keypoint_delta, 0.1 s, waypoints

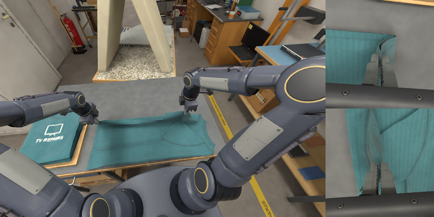R 124 530 390, 0 100 0, 14 0 -99, 4. L -383 608 378, -2 99 13, -13 -13 98, 4. Base. Head -15 52. Camera 1510, 0 79 61, 100 0 0

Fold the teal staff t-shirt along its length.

R505524458499501500500500491 L501511481503500493502499502 B500500500 E504500
